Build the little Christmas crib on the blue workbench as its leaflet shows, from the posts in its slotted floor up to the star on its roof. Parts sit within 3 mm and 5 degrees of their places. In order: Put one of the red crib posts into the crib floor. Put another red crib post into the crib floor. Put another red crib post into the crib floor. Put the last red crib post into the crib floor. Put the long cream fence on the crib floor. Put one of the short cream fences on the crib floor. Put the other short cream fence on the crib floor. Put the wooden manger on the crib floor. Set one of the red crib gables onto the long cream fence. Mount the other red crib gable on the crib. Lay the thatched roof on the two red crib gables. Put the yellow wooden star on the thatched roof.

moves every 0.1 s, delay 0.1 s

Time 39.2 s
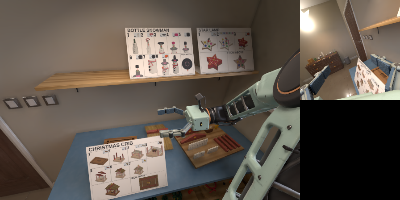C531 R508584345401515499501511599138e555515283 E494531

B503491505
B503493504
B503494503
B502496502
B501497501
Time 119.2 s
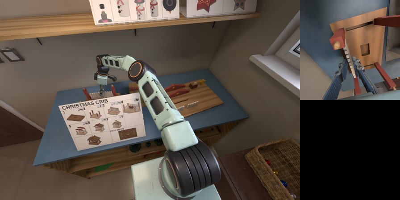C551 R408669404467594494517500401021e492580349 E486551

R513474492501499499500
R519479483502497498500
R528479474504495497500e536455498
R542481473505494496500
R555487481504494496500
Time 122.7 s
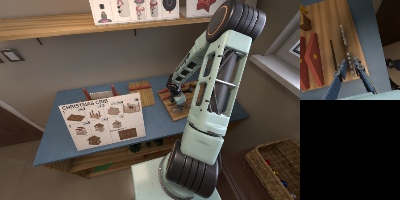C551 R552677374532594512537499407024e549532331 E486551

R502506501
hold
hold
hold
hold
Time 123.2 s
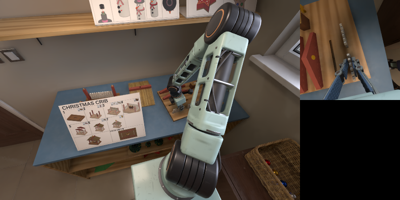C551 R553679374532594513537500407008e549533332 E486551

hold
hold
R499498500
R499491500
R497483501500499500500
R491481504500497500500e501490490
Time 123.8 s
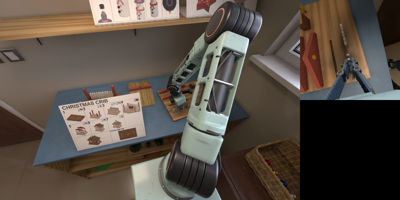C551 R553676374532594513537500407007e548530329 E486551

R483482509499494500500
R473480515499490500500
R464474520500486500500
R456469523500484500500
R451467524500482500500
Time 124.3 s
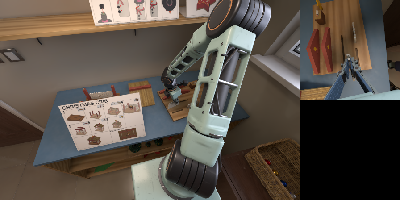C551 R539664382529594518553500415007e544525325 E486551

R447468524500480500500
R446469523500479500500
R444471520500479500500e491498500
R442474517500479501500e491501503
R440478513501480501500e488502505
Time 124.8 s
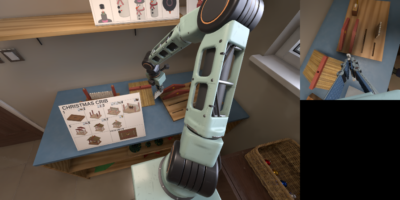C551 R509647394521594527580499441007e538523325 E486551

R437480510501480500500
R435484506500480500500
R435488503500481501500
R435490500500482501500
R434491498501483501500e477512512
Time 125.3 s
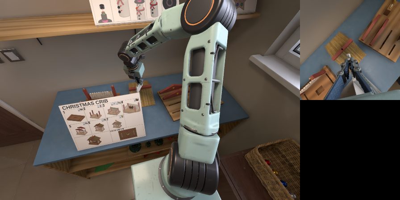C551 R475638397509594533596500473007e527527330 E486551

R434494497501485501500e474515513
R434495495500487501500e470516513
R433496494500489501500e466517511
R434497493501490501500e463519509
R434499493501491501500e460521507
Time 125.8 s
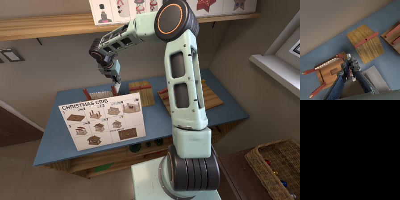C551 R439635395501594534600500498007e510536336 E486551

R434500493501493501500e456523504
R434502492501494501500e453526501
R435504492501494501500e452529498
R438508492501495501500
R442513493501495500500
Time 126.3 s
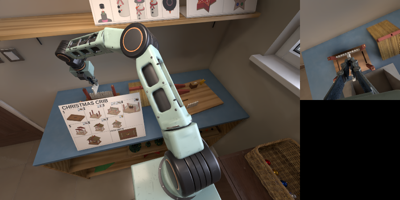C551 R403636390496594534599500511007e484552336 E486551

R453518495501495500500
R466520496501496500500
R480519498
R488519500
R493520500
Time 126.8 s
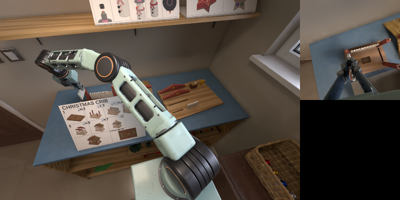C551 R384646388495594534599499517007e467566331 E486551

R495520500500499500500
R498521500
R499522500
R500522500
R500521500
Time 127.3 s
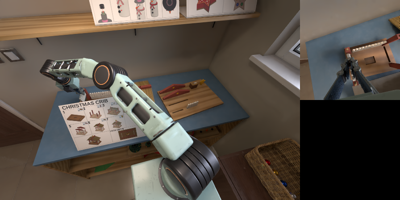C551 R382657388495594534598499518007e465573331 E486551

R500521500
R500521500e500513503
R501520500
R500518501
R500511501
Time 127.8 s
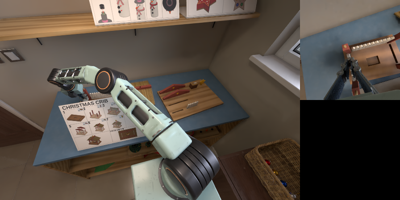C551 R382669388495594534598499518007e464580331 E486551

R500505500
hold
hold
hold
R500501500500501501500
R500503500
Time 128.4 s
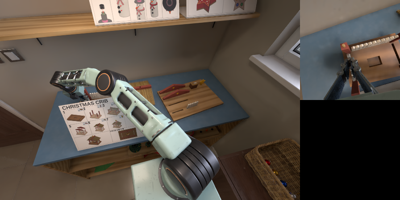C551 R382671388495594534598499517007e464580332 E486551

R500504501501500501500
R500504501
R500503500500500501500
R500504500
R500505500
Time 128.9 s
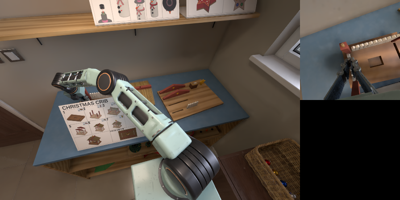C551 R382673388493594535599501517007e465580332 E486551

R500505500
R500506500
R500506500
R500505500
R500504500
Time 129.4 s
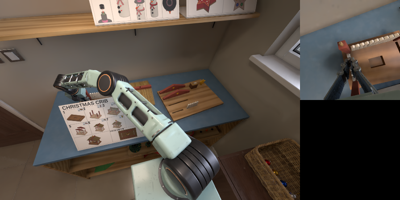C551 R382676388493594534599501517007e464582332 E486551

R500503500
R500502500
R500501500
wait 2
R500501500500500500514
hold
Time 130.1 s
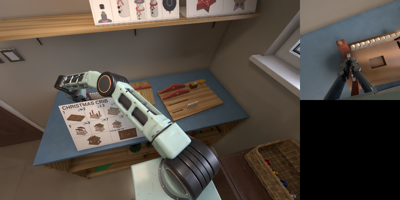C551 R382677388493594534599501517007e464583332 E486551

hold
hold
hold
hold
R500493498
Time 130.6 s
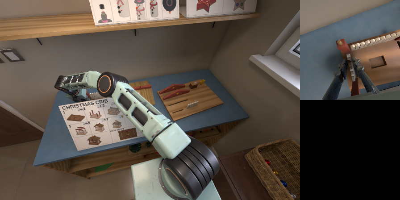C551 R382677388493594534599501517021e464583332 E486551

R502480493
R507473492500501500503
R513476496499502500500
R522481501497504500500
R534482505496506500500e528478516
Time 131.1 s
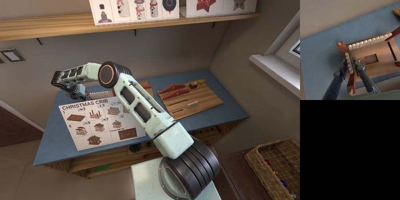C551 R388666386494594534599501514024e471570335 E486551

R546482507495509500500
R555483508493511500500
R560485507492512500500
R561487506493512500500
R563488503493512501500
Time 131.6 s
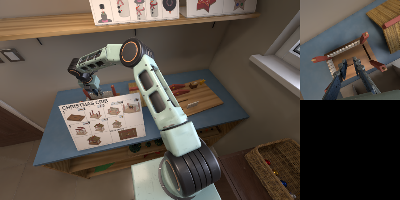C551 R417657390498597524600503494024e493555342 E486551

R563490500493513501500e549478505
R563491499493512500500e547481502
R564492499493512499500e546482499
R563492499494511500500e545483496
R564493500494511500500
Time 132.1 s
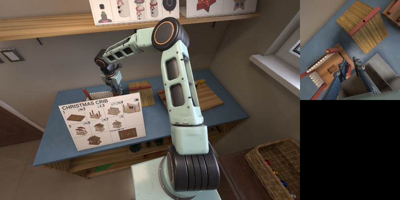C551 R451652389501599514596503472024e520543342 E486551

R563494501494511500500
R562495503494511500500
R563496503495511499500
R563498503496511499500e536495489
R563502501497512499500
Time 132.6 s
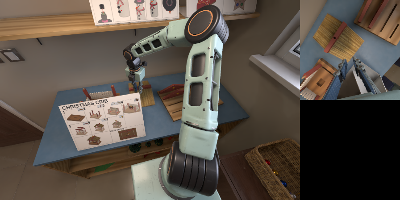C551 R486650390502600505588500453024e542536336 E486551

R564506499498513498500
R563508497500513497500
R562510496502514496500
R562512495503514496500e519493485
R562513494503514496500e519494486
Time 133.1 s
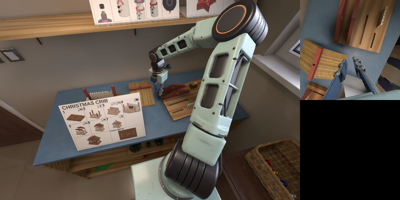C551 R520654389508600505573497432024e555532328 E486551

R561513494503514495500e515495488
R562514494503514495500
R562514494504514495500
R562514493504514495500
R558513493504514496500
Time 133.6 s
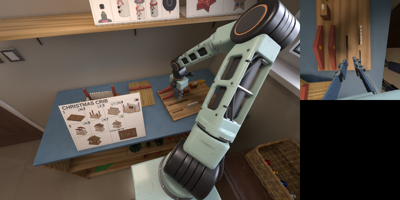C551 R553662386517598508553497415024e563530322 E486551

R555512494504513496500
R546510495503511496500e511504497
R534508496502508497500
R521505498502505498500
R509502500
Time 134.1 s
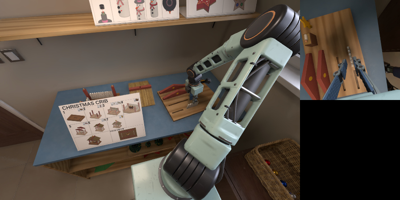C551 R575667383524597509537500407024e568532320 E486551

R502500500
hold
hold
R501510501
R502519501
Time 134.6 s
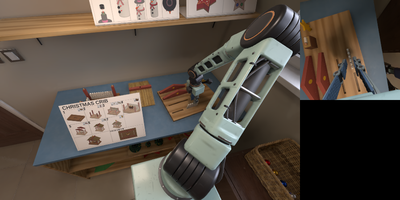C551 R576669383524596509536500407024e568533321 E486551

R503522502500499501500
R503518502
R502514501
R501511501500500499476
R501506500
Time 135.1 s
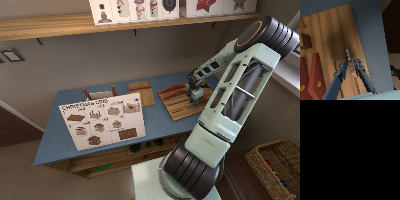C551 R577678384524597509537500407024e569539326 E486551

R501502500501500500500
hold
hold
hold
R500498500
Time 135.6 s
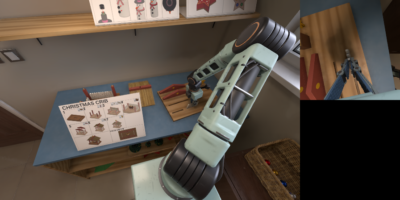C551 R577679384524597510537500407007e569539326 E486551

R499490500
R497483500499499500500
R489482501499497500500
R478484501499495500500
R465481503500492500500
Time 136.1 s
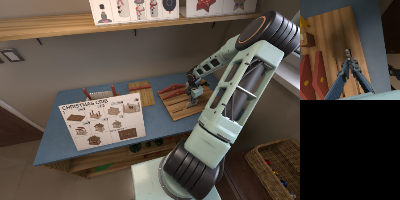C551 R573671384523597510541500409007e566534323 E486551

R456475503500488500500e484484493
R449472503499486500500e483483493
R444473503499485500500e481484494
R441475504499484500500e480487496
R439476505500483501500e481490498
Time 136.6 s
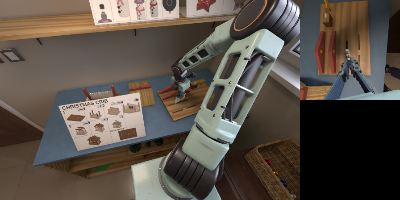C551 R545657386521597516563499423007e556525320 E486551

R439478505499483501500e482492500
R438480504499483501500e482495503
R438482505500483500500e483498506
R437484505500482500500
R436485505500482501500
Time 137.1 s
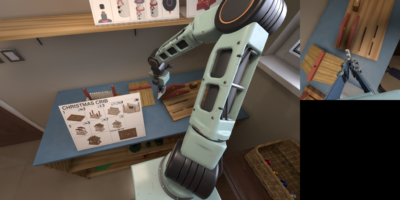C551 R511646389514597521585499447007e546523322 E486551

R437486505500482501500
R437488505500481500500
R436490505500481500500
R435491505500481501500e479514518
R436492505500481501500e478517519
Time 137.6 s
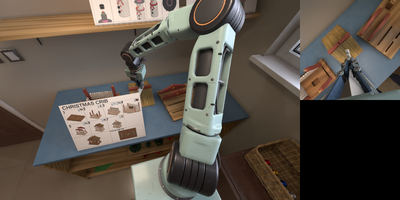C551 R476640391506597524598499480007e534528330 E486551

R435495505501481501500e473518518
R435498505501481501500e470520518
R439503504501483501500e469521517
R445507503501486501500e470522514
R456511500501490501500e474519511
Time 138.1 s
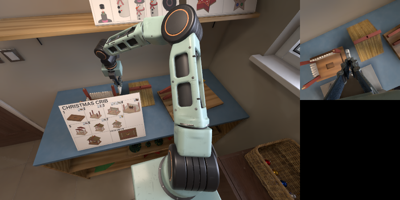C551 R442640393498597525599499512007e517539340 E486551

R468514499501495501500
R481516499501498501500
R489518499
R495519500
R498521500
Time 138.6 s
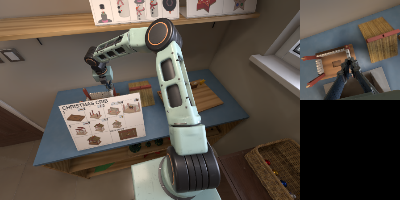C551 R432649393496597526599499517007e509546343 E486551

R500521500
R501521500
R500521500
R500521500
R500521500e498512505
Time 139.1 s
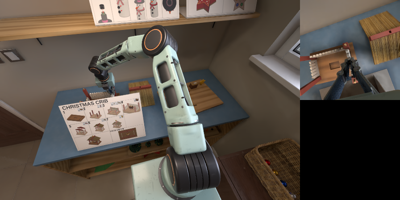C551 R432661392496597526599499517007e506551345 E486551

R500521500e498513505
R500519501
R500517500
R500510500
R500505500
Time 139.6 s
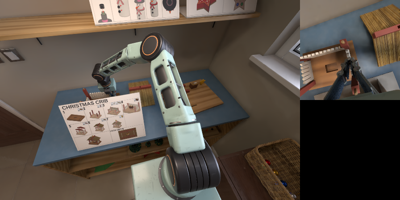C551 R432670393496597526599499517007e505556347 E486551

hold
hold
hold
R501501499500500501500
R502503499500500502500
R502504499500500502500
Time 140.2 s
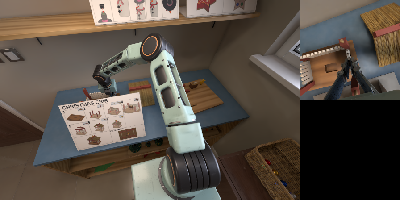C551 R432671392495597526599501517007e506556347 E486551

R501504500
R500504500
R500504500
R500504500
R500505500
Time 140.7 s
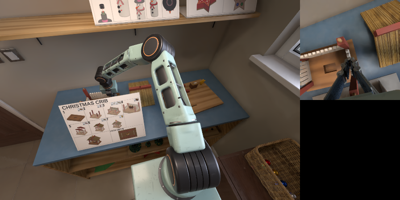C551 R433673392494596526599502517007e506557348 E486551

R500505500
R500505500
R500505500
R500505500
R500503500
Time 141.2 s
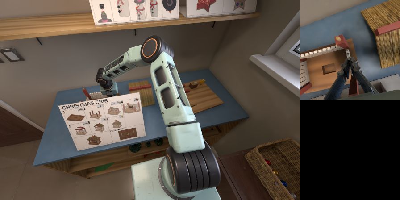C551 R433676392494596526599502517007e505559348 E486551

R500502500
R500502500
hold
hold
R500501500500500500514
hold
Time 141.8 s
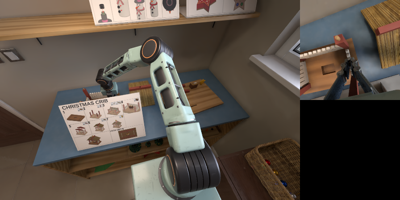C551 R432677392494597525599502517007e505559348 E486551

hold
hold
R500499500
hold
R500492498
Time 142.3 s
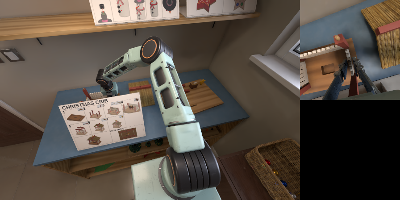C551 R432677392494597525599502517021e505559348 E486551

R501478494
R508466494500501500531e515476493
R519461498500504500500e523473492
R535471505499508500500
R550487512498513500500
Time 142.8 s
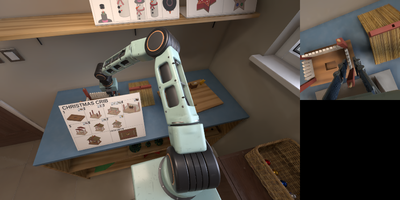C551 R438662391494596526599502513035e514548345 E486551

R560498518498515500500
R564501519498516500500e535492497
R562501518499516500500e534495497
R562501518499516500500
R563501519499516500500
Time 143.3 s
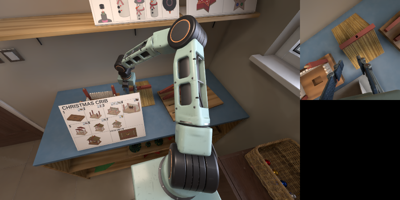C551 R471661400501597524599503485052e532543342 E486551

R563501519499516500500
R562501518498515500500
R562501518498515500500e528504496
R563501519499516499500e527506496
R562501519499516500500
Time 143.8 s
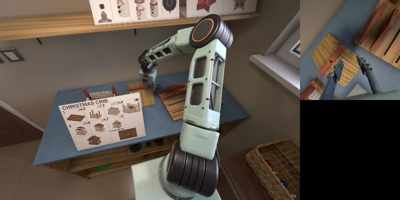C551 R505661410507598520590503456052e547543340 E486551

R562500518499516500500
R563501518499516500500
R562501518500515500500
R562500518499516500500
R563500518499516499500e519518502
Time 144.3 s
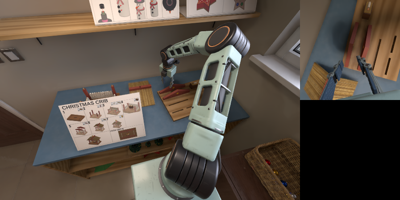C551 R538662420512598516573502432052e559549339 E486551

R563501519499516499500
R562501519500515500500
R561500518500515500500
R560500517500515500500
R556501517500514500500
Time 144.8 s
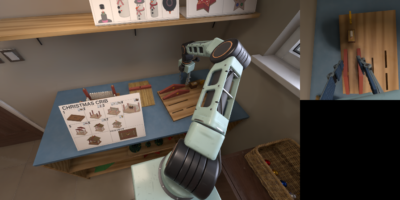C551 R572662430515598509550500413052e566563342 E486551

R545504514500511499500
R529510509500507499500
R514511505500503499500
hold
hold
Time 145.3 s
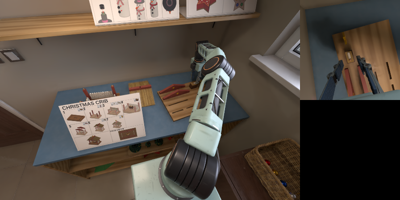C551 R590666435516599506537499407052e564577346 E486551

R499499501
R500500501
hold
hold
R501512501
R503523502
